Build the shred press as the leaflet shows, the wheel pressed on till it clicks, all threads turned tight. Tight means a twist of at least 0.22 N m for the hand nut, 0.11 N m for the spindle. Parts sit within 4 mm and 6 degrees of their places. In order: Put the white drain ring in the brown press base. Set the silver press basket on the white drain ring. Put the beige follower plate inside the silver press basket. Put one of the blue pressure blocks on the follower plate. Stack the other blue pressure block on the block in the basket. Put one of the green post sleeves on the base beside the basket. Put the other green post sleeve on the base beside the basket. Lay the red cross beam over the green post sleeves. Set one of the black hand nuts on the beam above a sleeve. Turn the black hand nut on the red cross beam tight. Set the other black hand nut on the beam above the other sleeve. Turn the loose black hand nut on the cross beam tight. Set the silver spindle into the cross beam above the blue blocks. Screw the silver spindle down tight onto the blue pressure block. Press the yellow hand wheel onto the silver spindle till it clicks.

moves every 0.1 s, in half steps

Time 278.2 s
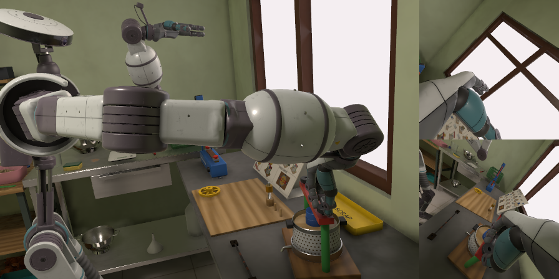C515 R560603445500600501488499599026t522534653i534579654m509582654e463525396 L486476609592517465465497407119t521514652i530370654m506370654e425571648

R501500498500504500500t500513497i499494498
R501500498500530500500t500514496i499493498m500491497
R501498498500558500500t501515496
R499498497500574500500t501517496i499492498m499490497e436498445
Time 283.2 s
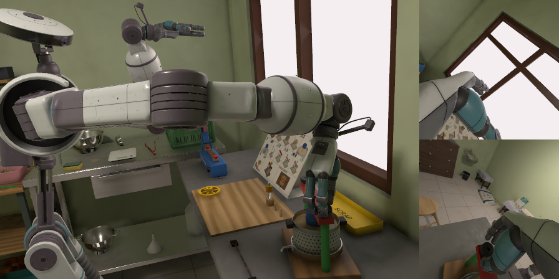C515 R561602446500600500435500424043t521526654i534590654m510589655e481521419 L487476609592517465465497407119t521514652i530370654m506370654e425572648

R498496499500414500500e468480451
R498496499500400500500
R498498499501394498500e445488426
R498498499501392498500
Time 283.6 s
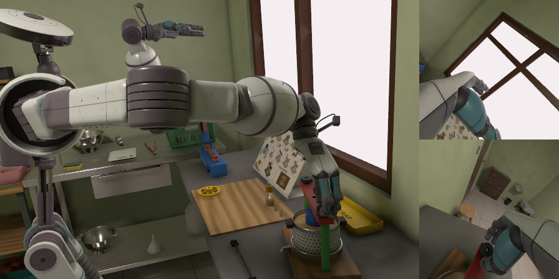C515 R561602446499600500510500401043t521526654i534590654m510589655e472518407 L486476609592516464464497407119t521514652i530370654m506370654e425572648

R498498499501392498500
R496502499501392498500e421514416
R498500499501394498500
R498498499501394498500
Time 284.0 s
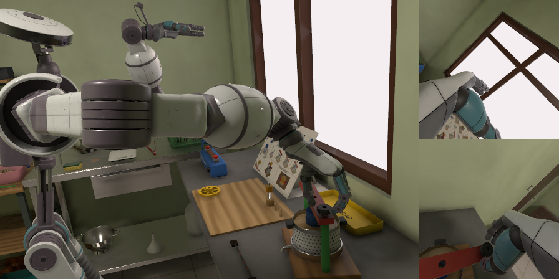C515 R560602446498600499579500438043t521526654i534590654m510589655e457521390 L486476609592516464464497407119t521514652i530370654m506370654e425572648

R499500497503402499500
R499500496503410497500
R501500498503418497500
R501500498503426499500
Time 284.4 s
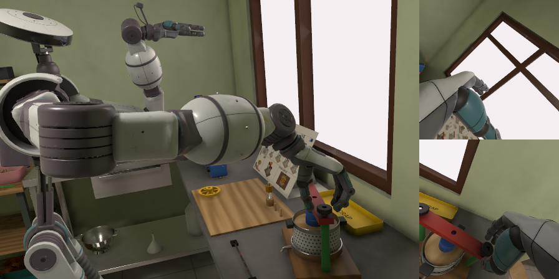C515 R560602446499600498600501499043t521526654i534590654m510589655e443526379 L486476609592516464464497407119t521514652i530370654m506370654e425572648

R501500498504432499500
R501500496504436501500
R501502496502440501500
R503500499503442499500e504492501
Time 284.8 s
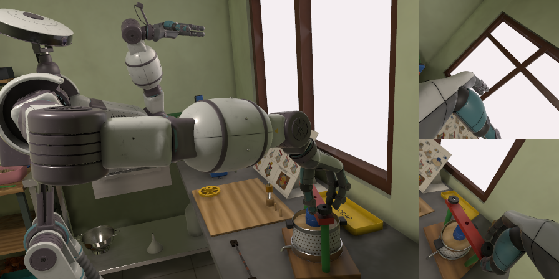C515 R560602445500600499589501545043t521526654i534590654m509589655e440528377 L486476609592517465465497407119t521514652i530370654m506370654e425572648

R503502499502442501500
R505498497502440501500
R503502499502436501500e528504518
R502502501502436501500
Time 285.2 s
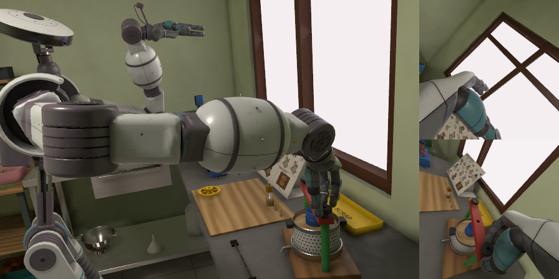C515 R560602445501600499560500580043t521526654i534590654m510589655e444527380 L486476609592517465465497407119t521514652i530370654m506370654e425571648

R502504501501432503500
R504498501499424502500
R502502501499418502500
R501504503499418502500
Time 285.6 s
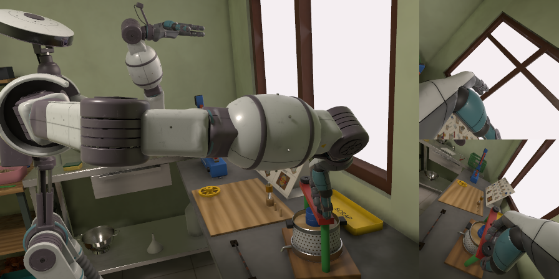C515 R560603445501600500507500600043t521526654i534590654m510589655e456527389 L486476609592517465465497406119t521514652i530370654m506370654e426571648

R501504503499424502500
R501502503499450504500
R502500501499480504500
hold
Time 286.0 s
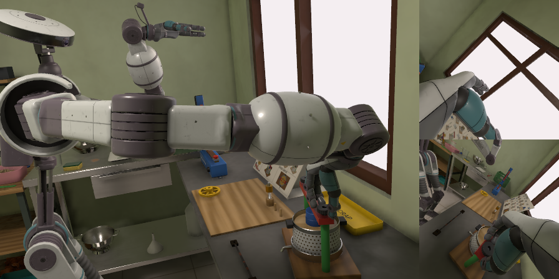C515 R561603445500600500476500597043t521526654i534590654m509589655e465528398 L487476609592517465465497407119t521514652i530370654m506370654e426571648

R498498499
hold
hold
Rt500505500i500498500m500497500
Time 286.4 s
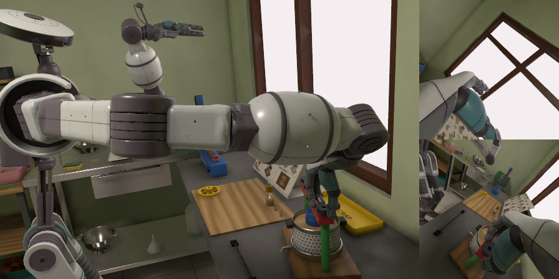C515 R561603445500600500477500597043t521526654i534590654m509589655e466528398 L486476609592517465465497407119t521514652i530370654m506370654e426571648

Rt500507500i500495500m500494500
Rt500507500
R498498499t500506500i500495500m500494500
Rt500500499i500495500m500494500
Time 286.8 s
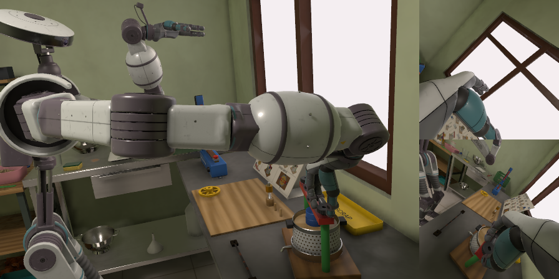C515 R561603445500600500477500597031t521532654i534584655m509583655e466528398 L486476609592517465465497407119t521514652i530370654m506370654e426571648

Ri500495500m500499499
Ri500495500
Ri500495500
Rt500505499i499499499m499496499
R501500498t501512498i499496499m499493499
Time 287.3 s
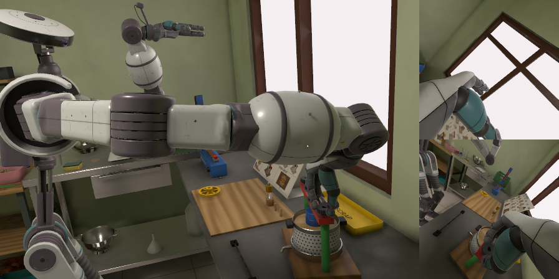C515 R560603445500600500477500597029t521531653i534580655m509582654e466528398 L486476609592517465465497407119t521514652i530370654m506370654e426571648

Rt501518496i499493497m499491497
Rt501515497m500492498
Rt501510498i499494498m500494498
Ri499495499
Rt500510498
hold
R500500500500512500500
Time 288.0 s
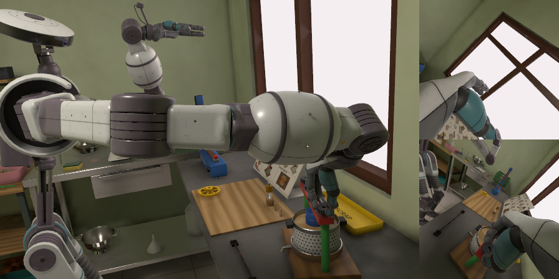C515 R561603445500600500477500597027t522533653i534580654m509582654e466528398 L486476609592517465465497407119t521514652i530370654m506370654e426571648

R500500500500540500500
R501498498500566500500
R499498497501580498500t501512497i499494498m500493498e430496438
R499498497503584499500t501514496i499493498m499492497
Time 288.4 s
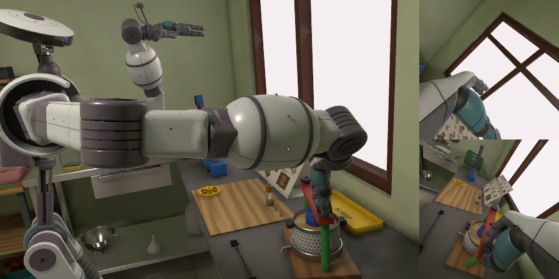C515 R560603445499600499527501596026t521534653i534580654m509582655e455528388 L486476609592516464464497407119t521514652i530370654m506370654e426572648

R501498498503578497500t501515496i499492498m499491497
R501498498501570498500
R499498497501566498500
R499498497501564498500
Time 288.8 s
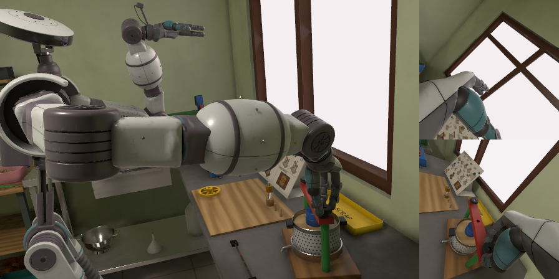C515 R560603446499600500571501570026t521534653i534580655m509582654e444528380 L486476609592516465464497407119t521514652i530370654m506370654e425571648

R499498497501560498500
R499498497501560498500
R499498497501560498500
R499498497500562500500
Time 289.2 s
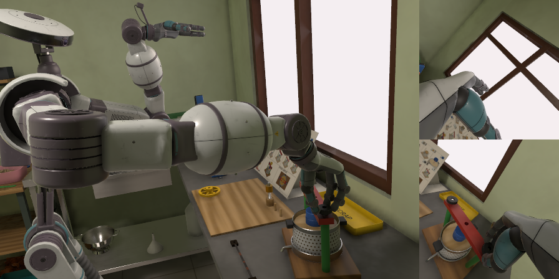C515 R560603446499600501595500533026t521535653i534580655m509582655e440529377 L486476609592517465465497407119t521514652i530370654m506370654e425571648

R499498497500564500500e509492505
R499498497498566499500
R499498497498570499500
R499498497498578499500
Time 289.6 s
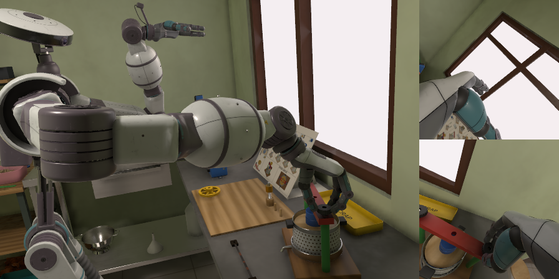C515 R560603446500600501598500483026t522535653i534580655m509582655e443528379 L487476609592517465465497407119t521514652i530370654m506370654e425571648

R499498497497586501500
R499498497497596501500e572480554
R498498499497604501500
R498498499497608501500
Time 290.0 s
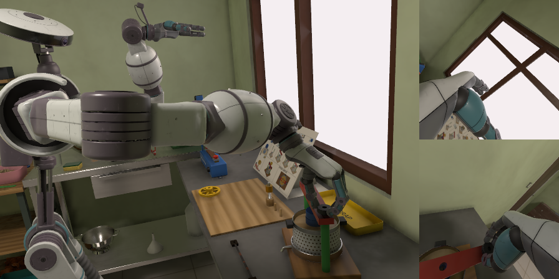C515 R561603446501600502570501428026t522534653i534580655m509582654e456525389 L487476609592517465465497406119t521514652i530370654m506370654e425571648

R498498499499608504500e586484584
R498498499499608504500
R498498499499608504500e571496583
R496500499499608504500
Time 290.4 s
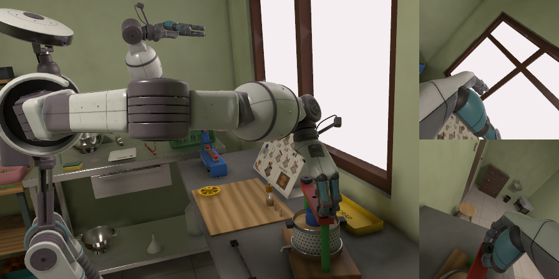C515 R561603446501600502486502401026t522534653i534579655m509581654e472523406 L487476609592517465465497406119t521514652i530370654m506370654e425571648

R496500499499606504500
R496502501499594504500e543498565
R497502501499576504500e533472558
R497500501499544502500
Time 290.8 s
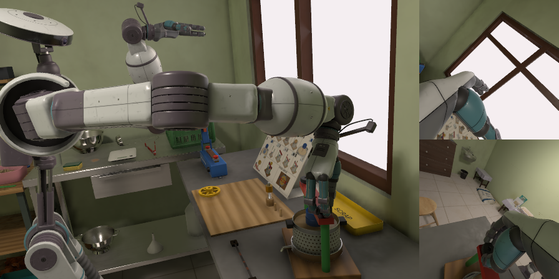C515 R561603445500600500430500429026t522534653i534579654m509581654e481522419 L487476609592517465465497407119t521514652i530370654m506370654e425571648

hold
hold
hold
Rt499512497i499495498m500494497
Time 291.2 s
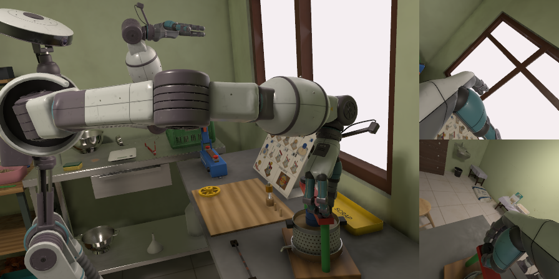C515 R561603445500600500428500430026t522533653i534579654m509581654e482522421 L487476609592517465465497407119t521514652i530370654m506370654e425572648

R497500503500500500500t500504499i500498499m500498499
Rt500499500i500501500m500501500
hold
Ri500501500m500501500
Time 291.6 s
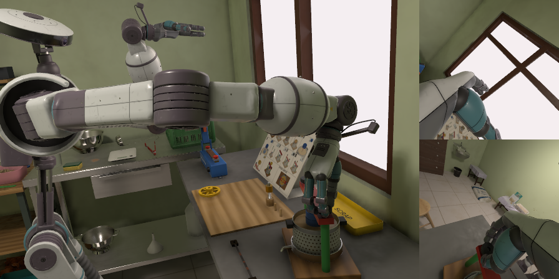C515 R561603446500600500428500431029t523531653i534580654m509582654e482522421 L486476609592517465465497407119t521514652i530370654m506370654e425572648

Rt499500500i500501500m500501500
R500500500t499498500i500503500m500503500
Rt499493500i499509500m500507500
Rt498493500i499509500
Rt499496500i499506500m500505500
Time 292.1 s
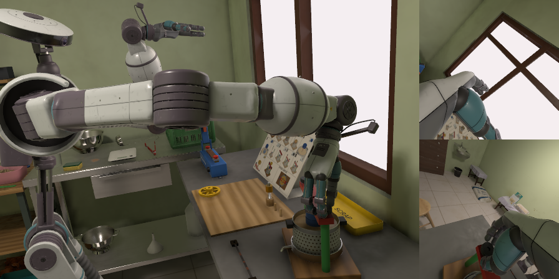C515 R561603446500600500428500431042t522526653i534588654m509588654e482522421 L486476609592517465465497407119t521514652i530370654m506370654e425572648

Rt499500500
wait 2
Rt500501500
hold
R500498500
R500496500500494500500
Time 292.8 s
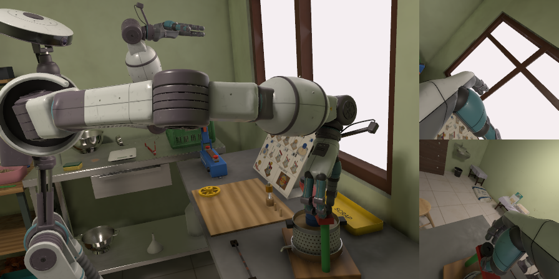C515 R561603446500600500428500430043t521526653i533590654m509590654e482522421 L486476609592517465465497407119t521514652i530370654m506370654e425572648

R500494500500468500500
R500494500500438500500e481480470
R498496499500414500500
R498496499500400500500e455482438
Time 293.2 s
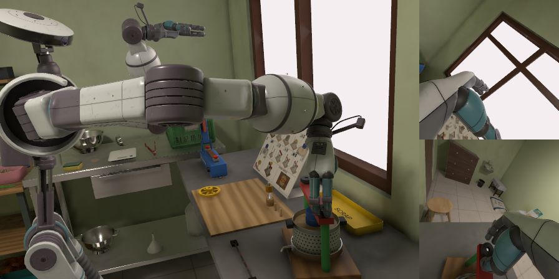C515 R561602446499600500454500411043t521526653i533590654m509590654e478519415 L487476609592517465464497407119t521514652i530370654m506370654e425572648

R496498499499394497500
R498498499501394498500e435496419
R496504499501394498500
R500500500501392498500
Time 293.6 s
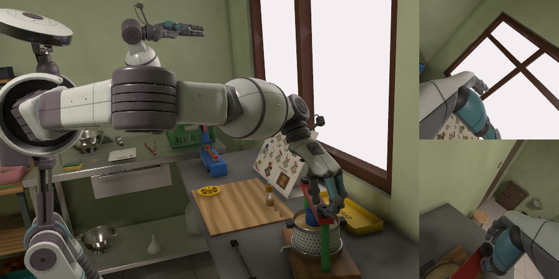C515 R561602446499600500530500405043t521526653i533590654m509590654e465518399 L486476609592517464464497407119t521514652i530370654m506370654e425572648

R499500497501392498500e413520415
R499500497501394498500
R497500497503402499500
R499500497503410499500
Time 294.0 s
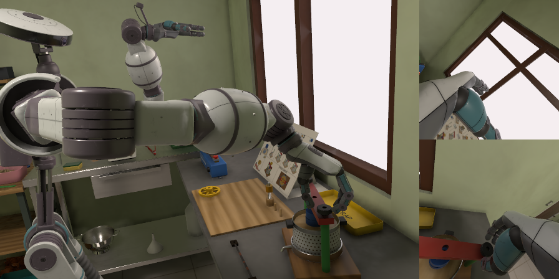C515 R560602446499600498593501462043t521526653i533590654m509590654e449523384 L486476609592516464464497407119t521514652i530370654m506370654e425572648

R501500496503418497500
R501500496505428497500
R501502496504434499500
R501502498502436501500
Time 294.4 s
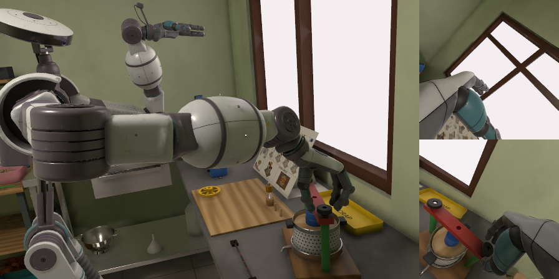C515 R560602445500600499599500512043t521526653i533590654m509590654e440527378 L486476609592517464464497407119t521514652i530370654m506370654e425572648

R501500498502440501500
R501502496502442501500
R503502497502442501500
R503502497502440501500
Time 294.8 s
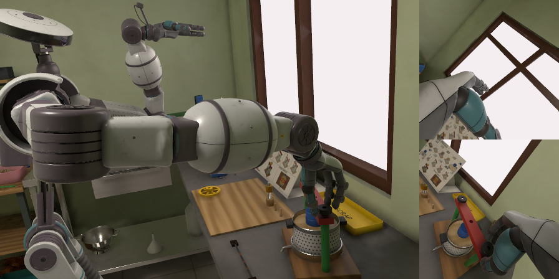C515 R560602445500600499584501555043t521526653i533590654m509590654e441527378 L486476609592517465465497407119t521514652i530370654m506370654e425572648

R503502499502438501500
R503504499501438503500
R502502501501436503500
R502502501501426503500
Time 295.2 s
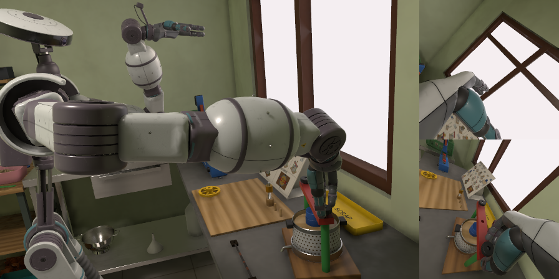C515 R560603445500600499550500586043t521526653i533590654m509590654e448527383 L486476609592517465465497407119t521514652i530370654m506370654e425571648

R502504501499418502500
R501504503499418502500
R501504503499422502500
R501502503499446504500
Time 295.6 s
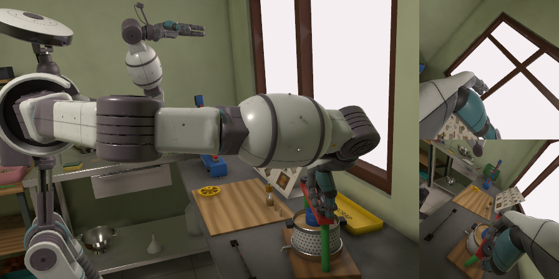C515 R561603445501600501486499599043t521526653i533590654m509590654e462528395 L486476609592517465465497406119t521514652i530370654m506370654e425571648

R502500501499478504500
hold
hold
hold
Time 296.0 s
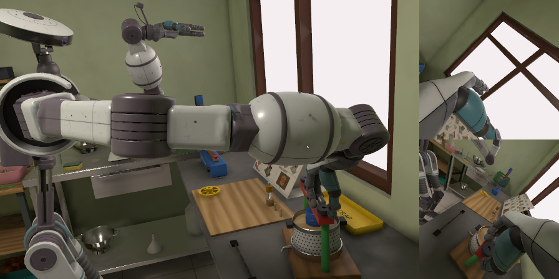C515 R561603445500600501477499597043t521526653i533590654m509590654e466528398 L486476609592516465465497407119t521514652i530370654m506370654e425571648

hold
hold
R502502501
R500502500
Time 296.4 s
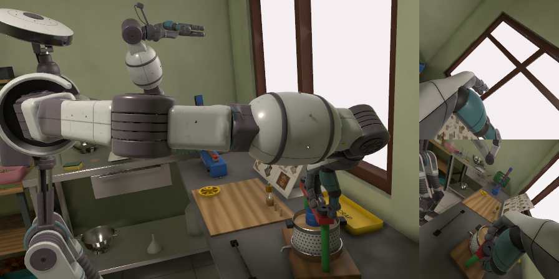C515 R561603445500600500477500597043t521526653i533590654m509590654e466528398 L486476609592517465465497407119t521514652i530370654m506370654e425572648

hold
hold
hold
Rt500502500i500498500m500498500
Rt500505500i500496500m500496500
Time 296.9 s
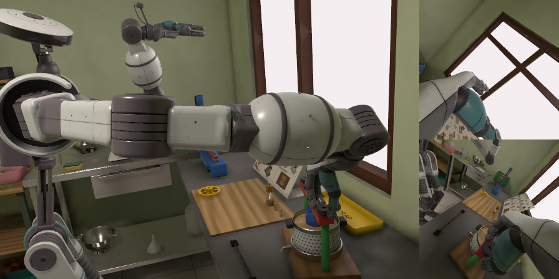C515 R561603445500600500477500597043t521526653i533590654m509590654e466528398 L486476609592517465465497407119t521514652i530370654m506370654e425572648

R500498500i500496500m500496500
Rt500504500i500496500m500496500
Rt500504500i500496500m500496500
Ri500496500m500496500
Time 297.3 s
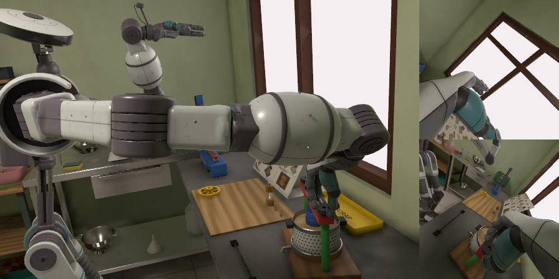C515 R561603445500600500477500597032t522532653i533585654m509584654e466528398 L486476609592517465465497407119t521514652i530370654m506370654e425571648

Rt500504500i500496500m500496500
Rt500501500i500499500m501500500
Rt500507498i500497499m500498499
Rt501514496i499494498m500495497
Rt501517495i499492498m499492497
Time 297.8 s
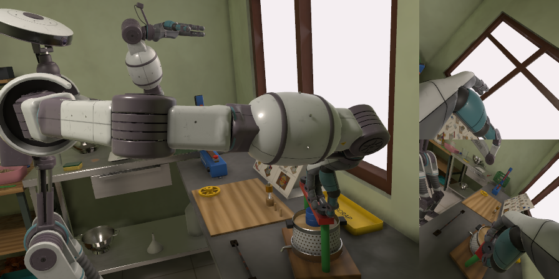C515 R561603445500600500477500597027t521535653i534582654m509582654e466528398 L486476609592517465465497407119t521514652i530370654m506370654e425572648

hold
Ri499492498
Rt502515496
R500500500500510500500
R500498500500538500500e469492468
R500496500500564500500
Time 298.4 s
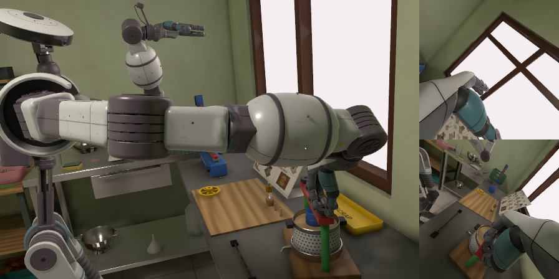C515 R561603445499600500489500599026t522535653i534582654m509582654e463528396 L487476609592517465464497407119t521514652i530370654m506370654e425572648

R498496499501578498500
R498498499501584498500
R500496500501580496500
R500496500501570496500
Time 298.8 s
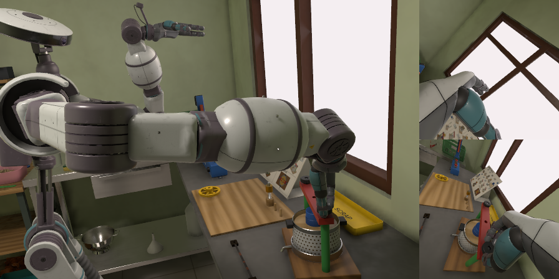C515 R560603445499600499546501589026t522535653i534582654m508582654e449528384 L486476609592516464464497407119t521514652i530370654m506370654e425572648

R500498500501564498500
R500496500503562499500
R500496500501562498500
R500496500501560498500
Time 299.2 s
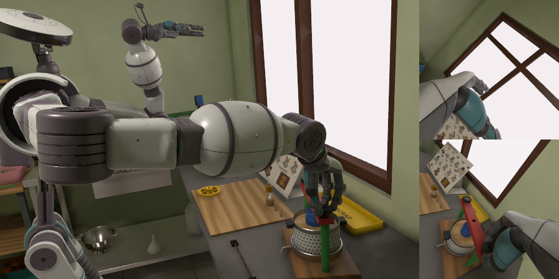C515 R560603445499600500581501558026t522535653i534583654m508582654e441529378 L486476609592517465464497407119t521514652i530370654m506370654e425572648

R500496500501560498500
R500496500501562498500
R500496500500564500500e506490502
R500496500500564500500
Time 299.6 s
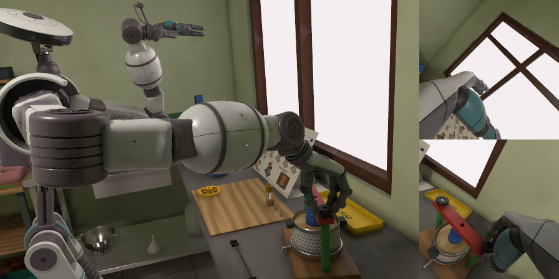C515 R560604446499600500598501518026t522535653i534583654m508582654e440528378 L486476609592516465465497407119t521514652i530370654m506370654e425571648

R502496501500572500500
R502496501500580500500
R502496501500586500500
R502498501498594499500
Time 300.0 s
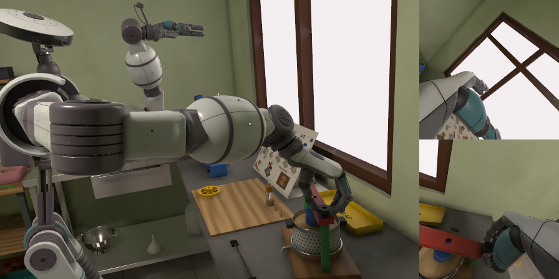C515 R560604446500600501595501468026t522535653i534582654m508581654e448526383 L486476609592517465465497407119t521514652i530370654m506370654e425571648

R502496501497602501500e581476566
R502498501499606502500
R502498501499608502500e586480584
R500498500499608504500
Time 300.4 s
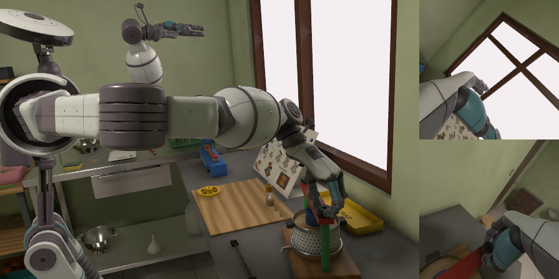C515 R561604446501600501547501412026t522534653i534582654m508581653e464523397 L487476609592517465465497406119t521514652i530370654m506370654e425571648

R500498500499608504500
R500498500499608504500e565504583
R500500500501608504500
R498500499501596504500e544508563
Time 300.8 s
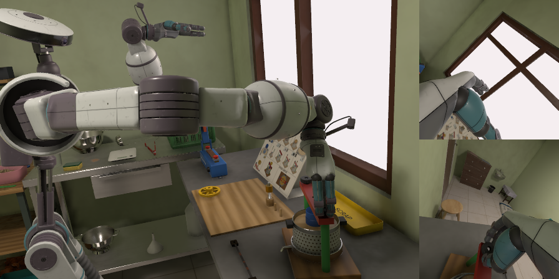C515 R561603446501600500460501408026t521534653i534582654m508581653e477524414 L487476609592517465465497406119t521514652i530370654m506370654e425571648

R498502499501580503500e533496551
R498502499499548502500
R498500499501518503500
hold
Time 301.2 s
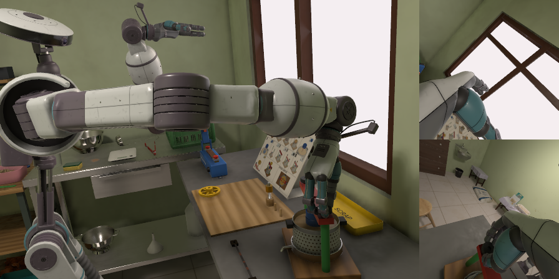C515 R561604446500600500428500430026t521534653i534582654m508581653e482523421 L487476609592517465465497407119t521514652i530370654m506370654e425572648

hold
R498500499500500500500t501513497i499494499m500496499
Rt500505499i500498500m500498500
Rt500499500i500501500m500501500
